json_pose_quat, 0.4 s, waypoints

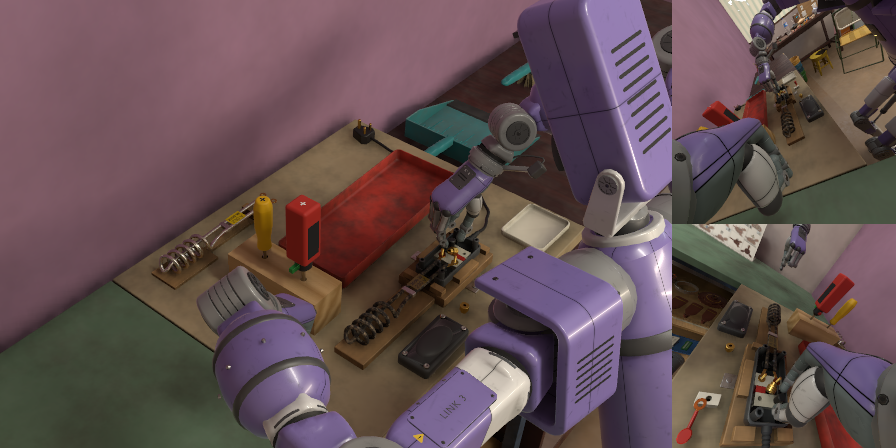R 438 -77 903, 0 1 -100, 20 98 0, 9, tips 15 30 124, 15 64 125, 7 43 74, -10 41 66. L 329 359 982, 0 0 -100, -36 93 0, 0, tips 21 -44 80, 17 -46 124, 6 -44 75, -10 -40 66. Base. Camera -335 856 1926, 58 -50 -64, -64 -77 2
{"right": {"position": [0.438, -0.077, 0.903], "rotation": [0.002, -0.098, -0.995, -0.003], "gripper": 0.009, "thumb": [0.015, 0.030, 0.124], "index": [0.015, 0.064, 0.125], "middle": [0.007, 0.043, 0.074], "ring": [-0.010, 0.041, 0.066]}, "left": {"position": [0.329, 0.359, 0.982], "rotation": [0.000, 0.185, -0.983, -0.002], "gripper": 0.000, "thumb": [0.021, -0.044, 0.080], "index": [0.017, -0.046, 0.124], "middle": [0.006, -0.044, 0.075], "ring": [-0.010, -0.040, 0.066]}, "base": [0.000, 0.000, 0.000]}

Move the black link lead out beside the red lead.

{"right": {"position": [0.438, -0.077, 0.902], "rotation": [0.001, -0.098, -0.995, -0.002], "gripper": 0.002, "thumb": [0.015, 0.035, 0.124], "index": [0.015, 0.060, 0.125], "middle": [0.006, 0.043, 0.073]}, "left": {"rotation": [0.000, 0.185, -0.983, -0.001], "index": [0.017, -0.047, 0.125], "ring": [-0.010, -0.040, 0.067]}}
